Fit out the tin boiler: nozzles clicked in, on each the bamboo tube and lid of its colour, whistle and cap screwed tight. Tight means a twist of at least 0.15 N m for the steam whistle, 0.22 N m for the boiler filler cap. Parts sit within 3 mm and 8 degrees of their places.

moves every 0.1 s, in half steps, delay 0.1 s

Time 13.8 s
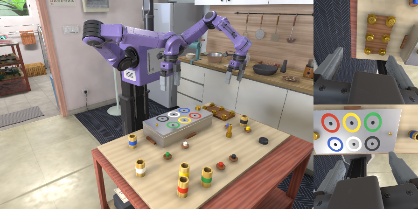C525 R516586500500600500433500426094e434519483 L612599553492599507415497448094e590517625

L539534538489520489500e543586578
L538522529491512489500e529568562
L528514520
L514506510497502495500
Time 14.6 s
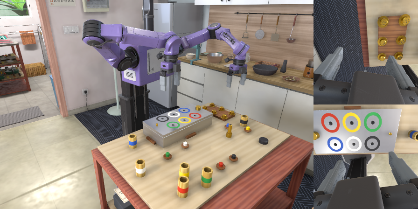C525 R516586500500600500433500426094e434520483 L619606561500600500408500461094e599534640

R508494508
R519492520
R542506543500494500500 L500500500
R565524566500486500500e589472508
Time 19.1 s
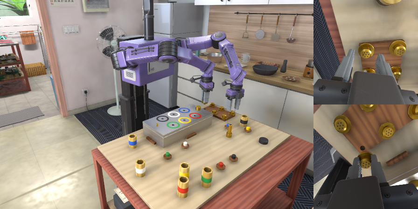C525 R573629557500600500519500402024e512544510 L613638542500600500407500463047e602547617

R426416401500522500500e411430417
R415440387499524502500e399444414
R409460379499524502500e393458414
R406478375499524502500e387470419
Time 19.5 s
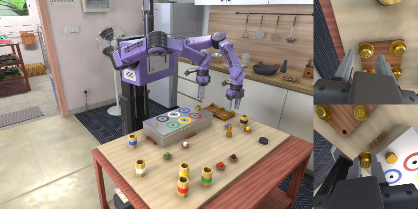C525 R562616542501600500507500400024e500532498 L613638542500600500407500463047e602547617

R406490373499524502500e382482422
R405500372499524502500e380492430
R404506374501524502500e377502435
R404512374499524502500e375508443
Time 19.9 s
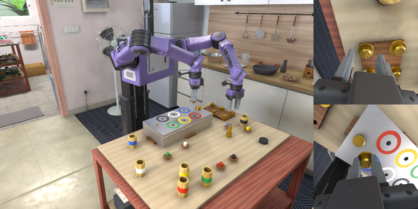C525 R548614522501600500494500400024e482529485 L613638542500600500407500463047e602547617

R404514374499524502500e373516450
R404518374499524502500e370524458
R404520374499524502500e372530467
R407526379499524502500e378536475
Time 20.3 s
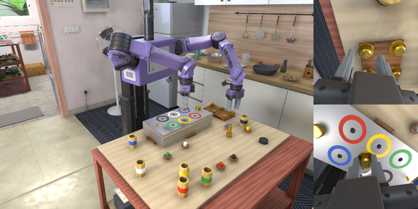C525 R534616503501600500482500402024e462530477 L613638542500600500407500463047e602547617

R414530389499524502500e391538482
R433534413499522502500
R453532437499516502500
R474524466499510502500
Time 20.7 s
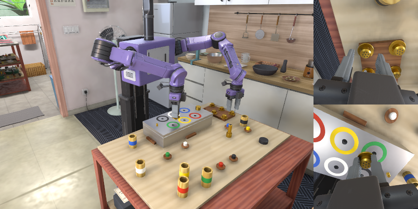C525 R521621487500600500470500405024e445536473 L613638542500600500407500463047e602547617

R488514482
R495506495
hold
hold
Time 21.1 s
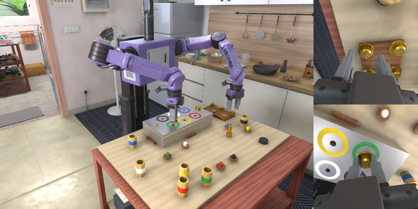C525 R519623483500600500467500406024e442538473 L613638542500600500407500463047e602547617

hold
R500510500 L500512500
R500520500 L498524499
R500532500 L498532499
R500538500 L500532500
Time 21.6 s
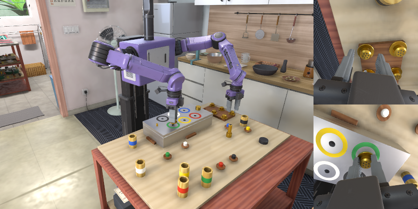C525 R519625483500600500467500406024e442538473 L613640542500600500407500463047e602547616

R500546500 L500524500
R500550500
R501548498
L503506497
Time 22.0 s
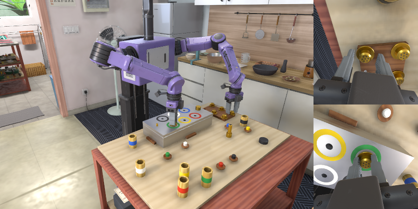C525 R519628484500600499467499406024e444539472 L613643542500600500407500463047e602549615

hold
L504504495500500500460
L504504493500500500460
L504502493502500501468
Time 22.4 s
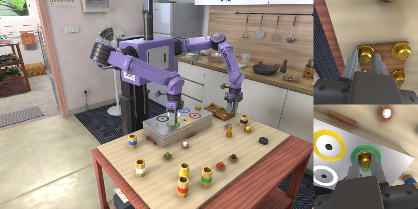C525 R519628484500600499467499406024e444539472 L613644543500600499407500463024e602549615

hold
R500536500
R500524500e497514495 L504504495500500500500
R500510500
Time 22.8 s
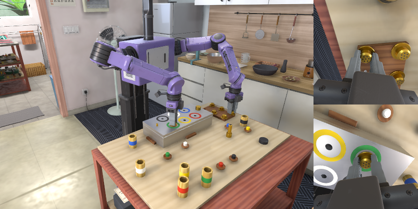C525 R519628484500600499467499406024e444539472 L613643542500600500407500463023e602549615

R500508500
R500506500502500501500
hold
hold
hold
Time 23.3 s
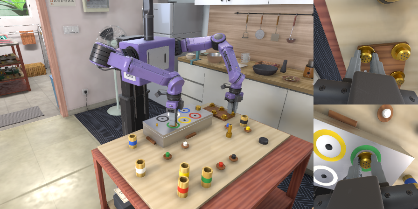C525 R519628484500600499467499406024e443540472 L613644542500600500407500463023e602549615

R500504500502500501524 L503488497
R500500500 L499472496
R501494498 L478444483500504500500e495472503
R500486500 L453424468499510498500e489460493
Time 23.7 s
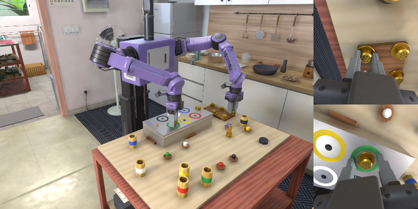C525 R519629484500600500467500406048e443540472 L613642542500600501407500463023e602548615

R500484500 L419420449498520499500e484460477
R496482499501500498500 L396428440500526500500e478462459
R492466492498492493500 L380440432502530501500e472468443
R481446478496482484500 L373450428500532500500e467470433
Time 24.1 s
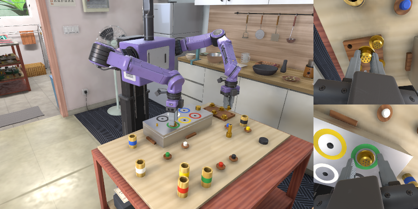C525 R519626483500600500467500406048e442540472 L601630535500600500404500472023e600542613

R462436458493466473500 L369458425500534500500e462478425
R440436440493454465500 L365464424500532500500e457484422
R431452433493446457500 L364468423500532500500e452490418
R434472438496444455500 L364472423500532500500e446494417
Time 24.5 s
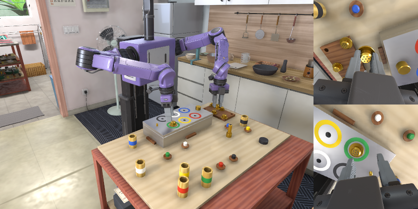C525 R513617477515599498484501401048e426544474 L581623523501600500401501489023e594538602

R453494454497450460500 L365476424499534502500e440498415
R473508472498460468500 L365478424499534502500e434502415
R487510486499474481500 L365482424499534502500e428512414
R495508495 L365488424498532499500e421516416
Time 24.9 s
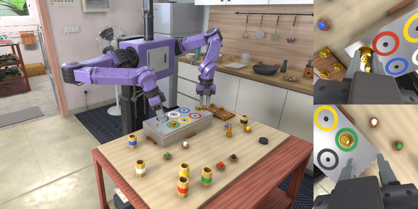C525 R506615470535594504510500400048e405562483 L560619511500600500400500507023e585538588

L369500425498532499500e418526419
R500502500 L380512432498532499500
L409524448499528502500
L441530467499522502500
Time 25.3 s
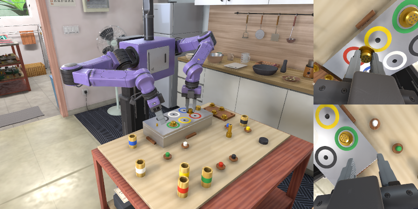C525 R505616469537593505514500401048e403564485 L540619500501600500403501524023e573541575

L469524483498514501500
hold
hold
L500502500
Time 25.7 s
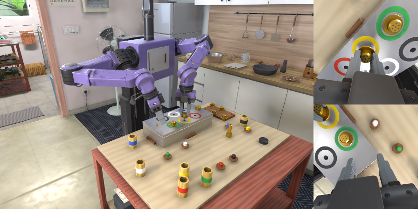C525 R506616469537593505514500401048e403564485 L535623496500600500405500532023e567545571

hold
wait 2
L501508502
L503518503502500501500
L503530503
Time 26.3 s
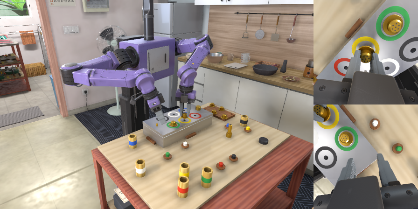C525 R506616469537593505514500401048e403564485 L535623496500600499405500532023e567545571

L501538502
L501546502
L501550502e500530494
L502546501e501530496
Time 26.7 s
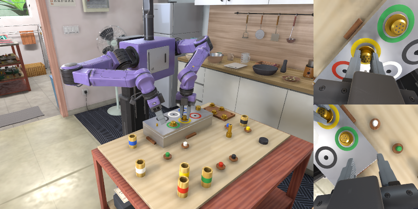C525 R506616470537593505514500401048e403564485 L535627497500600500405500532023e567547570

hold
L502522501
L502510501
L502506501
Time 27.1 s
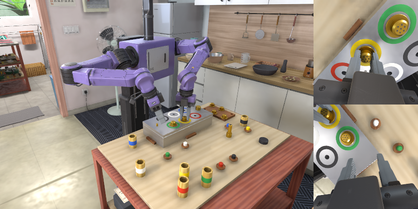C525 R505616470537593505514499401048e403564485 L535628497500600499405500532023e567549570

hold
hold
hold
L502504501502500499524
L502502501
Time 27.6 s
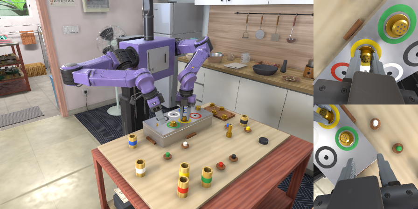C525 R505616470537593505514500401048e403564485 L535628497500600499405500532023e568548570

L500496500
L499488502
L499480502
L503476505
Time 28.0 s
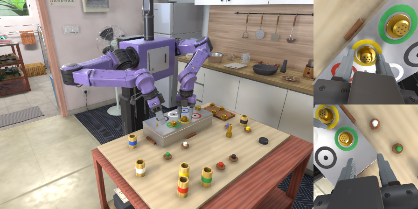C525 R506616469537593505514500401048e403564485 L535628497500600500405500532047e567548570

L521464520
L547456542e550464543
L575456568e577458567
L596464589e592460588
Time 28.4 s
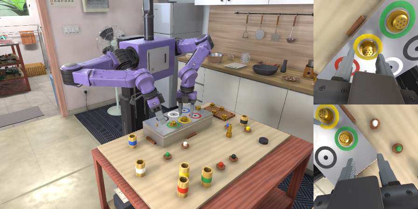C525 R506616469537593505514500401048e403564485 L538624499501600500405501532047e570544572

L607474602e595466601
L611484607e590472610
L613492608e583482614
L613500608e575490618
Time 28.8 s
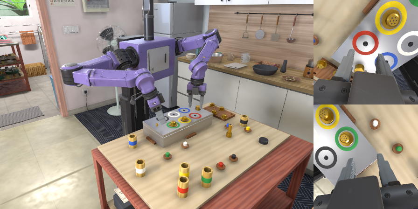C525 R506616469537593505514500401048e403564485 L553619513501600499405501532047e584538587

L615508608502498501500e568500620
L613520608e561510618
L610538605e552520614
L602558597e543534601
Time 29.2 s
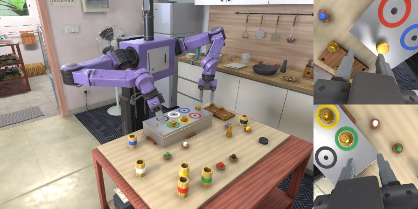C525 R506616469537593505514500401048e403564485 L571619529500600500405500531047e595537605

L583580581e533544576
L562592561e525552551
L537584537e516542525
L519566520
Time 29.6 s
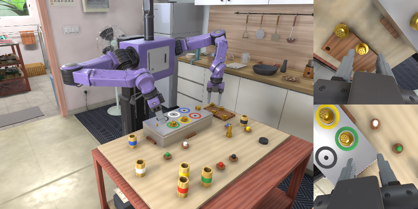C525 R506616470537593505514500401048e403564485 L585629543500600500405500531047e601543619

L508540508
hold
hold
hold
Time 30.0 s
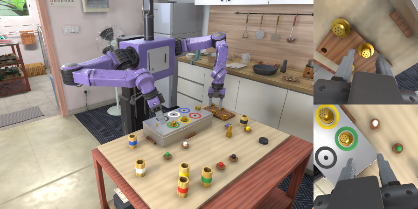C525 R506616469537593505514500401048e403564485 L587638545500600500405500531047e602547619

hold
L498512499
L498524499
L498532501
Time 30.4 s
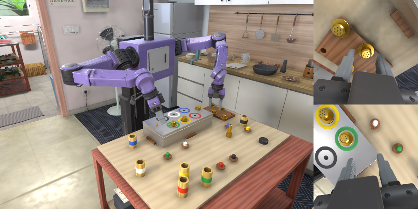C525 R506616469537593505514500401048e403564485 L587639545500600500405500531047e602547619

L500532500
L500524500
hold
L500506500
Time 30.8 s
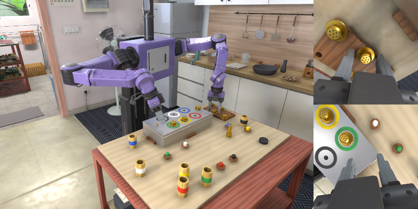C525 R506616469537593505514500401048e403564485 L587643545500600500405500531047e603549618

hold
hold
L499500502500498500460
L499500502500498500460
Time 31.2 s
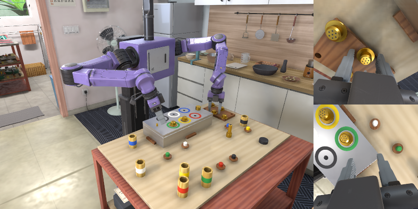C525 R506616469537593505514500401048e403564485 L587644545500600500405500531041e603550617

L500500500500500500474
hold
L500492500
L500476500
L494448498e499480512
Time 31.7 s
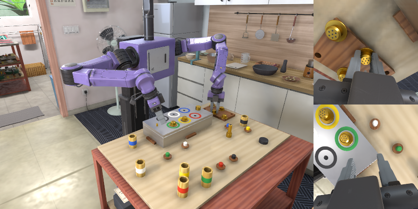C525 R506616469537593505514500401048e403564485 L587644545500600500405500531023e602550617

L484414491e496462515
L462394481500502500500
L434388467500504500500
L407402454500506500500
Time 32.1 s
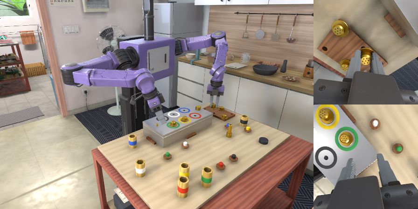C525 R506616470537593505514500401048e403564485 L584631543500600500405500531022e602545619

L387420444500506500500e465450432
L374442438500506500500e459462416
L367458434499506502500e451472406
L363472431499506502500e443478397
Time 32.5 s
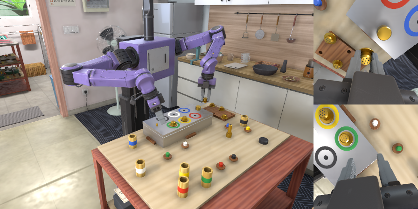C525 R506616469537593505514500401048e403564485 L567619535501600500406501534022e597536610

L361484431499506502500e436486395
L359492430500506500500e429494395
L358498430499508502500e421502395
L361508433e416510400
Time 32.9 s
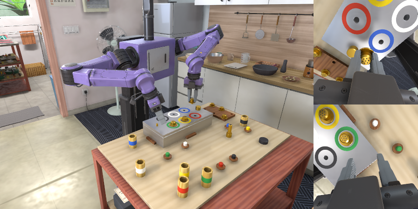C525 R506616469537593505514500401048e403564485 L546616524501600501407500537022e587533594

L367522434498508501500e414520406
L388534446e424528421
L421540462498506499500
L456536478
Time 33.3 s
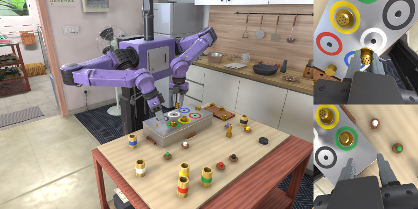C525 R506616469537593505514500401048e403564485 L526619514500600501409500541022e574535579

L482526489
hold
hold
hold
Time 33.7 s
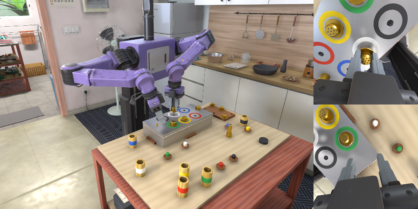C525 R506616469537593505514500401048e403564485 L522623512501600500409500542022e570538574

hold
L500508500
L499518502
L499530502499500502500
L499538502
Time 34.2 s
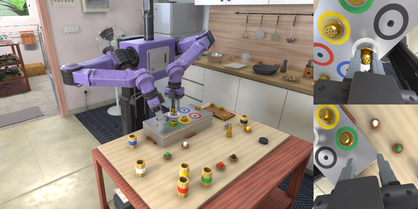C525 R506616469537593505514500401048e403564485 L522625512501600500409501542022e570539574

L500546500
L500550500e499530489
L499544502e499530489
L499534502
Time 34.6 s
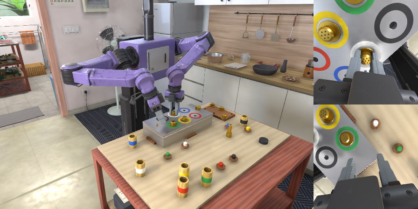C525 R506616470537593505514499401048e403564485 L522629512500600499409500542023e570541573

L499520502
L499508502
L499504502
hold
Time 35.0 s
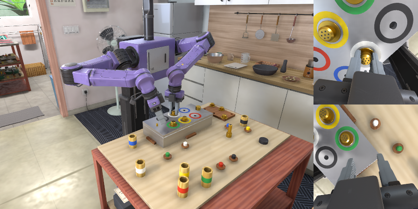C525 R506616470537593505514500401048e403564485 L522629512500600499409500542022e570542573

hold
hold
hold
L500502500502500499524
L500500500
